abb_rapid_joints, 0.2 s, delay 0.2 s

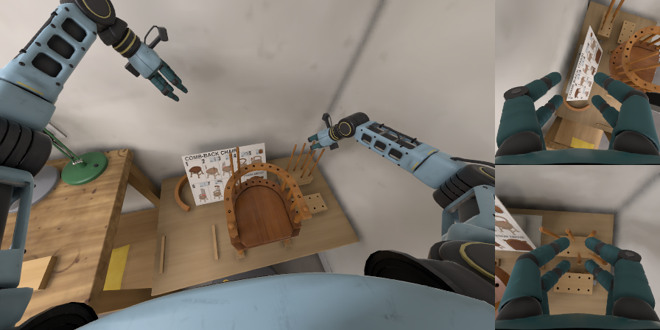R joints 51 62 -64 81 69 -50 100, 594 -389 342, 47 8 -88, 15 -99 -1, 19, tips 19 -18 131, 19 18 131, -19 18 131, -19 -18 131. L joints 93 26 -70 51 98 -88 48, 646 139 616, 17 -45 -88, -93 -37 0, 42, tips 18 29 131, 19 -29 131, -19 -29 131, -19 29 131. Torso joints 806. Base. Head -8 54. Camera 127 -12 896, 57 -8 -81, -14 -99 0
T_ROB_R: MoveAbsJ [51.1,61.8,-64.3,81.1,69.5,-49.9,100.4], vmax, fine, tool0;
T_ROB_R: g_MoveTo 19.1;
T_ROB_R: Set_thumb [18.6,-17.7,130.7];
T_ROB_R: Set_index [18.6,17.6,130.6];
T_ROB_R: Set_middle [-18.6,18.3,130.9];
T_ROB_R: Set_ring [-18.6,-18.3,130.7];
T_ROB_L: MoveAbsJ [93.3,25.8,-69.5,51.1,97.9,-87.6,48.3], vmax, fine, tool0;
T_ROB_L: g_MoveTo 42.0;
T_ROB_L: Set_thumb [18.5,29.0,131.0];
T_ROB_L: Set_index [18.6,-29.2,130.9];
T_ROB_L: Set_middle [-18.6,-29.3,130.8];
T_ROB_L: Set_ring [-18.6,29.0,131.0];
Set_torso [805.8];
Set_base [0.0,0.0,0.0];
Set_head [-8.0,54.3];

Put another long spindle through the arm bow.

T_ROB_R: MoveAbsJ [50.0,60.8,-64.6,79.3,68.1,-48.2,101.1], vmax, fine, tool0;
T_ROB_R: g_MoveTo 19.5;
T_ROB_R: Set_index [18.6,17.5,130.6];
T_ROB_R: Set_middle [-18.6,18.2,130.8];
T_ROB_R: Set_ring [-18.6,-18.4,130.7];
T_ROB_L: MoveAbsJ [93.3,25.7,-69.5,51.1,97.9,-87.6,48.3], vmax, fine, tool0;
T_ROB_L: g_MoveTo 42.2;
T_ROB_L: Set_thumb [18.5,29.8,131.0];
T_ROB_L: Set_index [18.6,-29.7,130.8];
T_ROB_L: Set_middle [-18.6,-29.8,130.8];
T_ROB_L: Set_ring [-18.6,29.1,130.9];
Set_base [-0.1,0.0,0.0];
